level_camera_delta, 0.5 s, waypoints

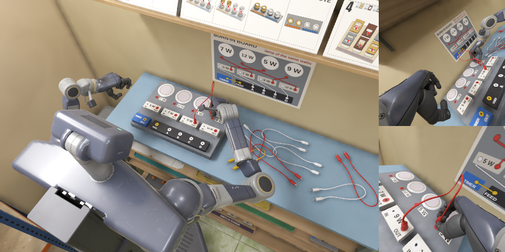R -1 1122 800, -30 95 11, 10 -9 99, 4, tips 15 39 123, 23 61 125, 6 56 123, -10 43 56, -22 42 51. L -370 956 821, 35 91 22, -76 41 -50, 17, tips 17 -24 106, 17 -69 108, 6 -44 74, -10 -41 66, -22 -39 59. Base. Camera 1202, -8 83 55, 100 9 0

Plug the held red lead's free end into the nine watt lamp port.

R500509500500500500496t501508498i499491497m500498500r500500500l500500500 L451504520496494507500t499500500i500499500m500500499r500500500l500500499 B500500500
